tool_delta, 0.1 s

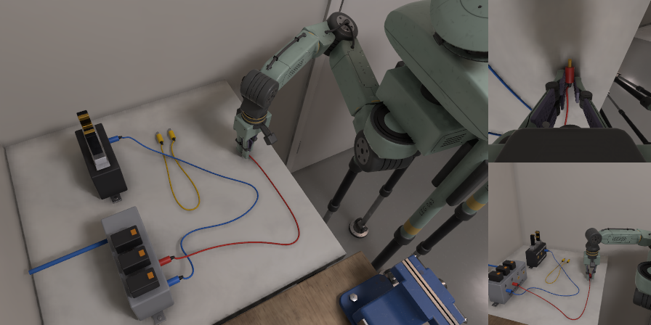R 63 858 660, -5 100 6, 77 0 64, 14. Base. Camera 877, 5 81 58, 100 -7 0

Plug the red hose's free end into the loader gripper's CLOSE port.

R500501496499500500486 B500500500
